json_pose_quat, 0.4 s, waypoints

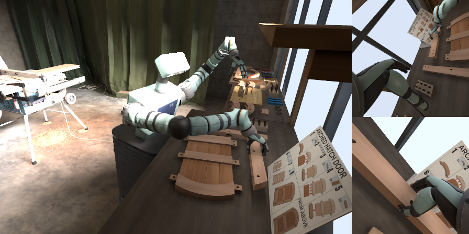R 659 22 88, 0 0 -100, 93 37 0, 42, tips 13 13 104, 18 67 105, 3 68 106. L 397 391 347, 0 0 -100, -96 29 0, 81, tips 13 10 103, 18 -89 104, 3 -90 105. Base. Camera 802 -842 641, -52 74 -43, 82 58 1
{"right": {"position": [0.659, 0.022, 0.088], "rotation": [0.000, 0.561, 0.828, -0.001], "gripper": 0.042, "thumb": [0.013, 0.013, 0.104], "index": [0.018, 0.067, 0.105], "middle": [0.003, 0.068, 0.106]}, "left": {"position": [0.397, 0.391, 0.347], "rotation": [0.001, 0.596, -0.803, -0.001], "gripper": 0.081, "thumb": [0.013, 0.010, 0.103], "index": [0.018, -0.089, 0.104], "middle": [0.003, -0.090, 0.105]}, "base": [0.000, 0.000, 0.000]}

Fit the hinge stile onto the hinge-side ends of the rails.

{"right": {"position": [0.640, 0.016, 0.084], "rotation": [0.001, 0.548, 0.836, -0.002], "gripper": 0.027, "thumb": [0.015, 0.042, 0.096], "index": [0.017, 0.047, 0.101], "middle": [0.004, 0.056, 0.103]}, "left": {"rotation": [0.000, 0.596, -0.803, -0.002]}}
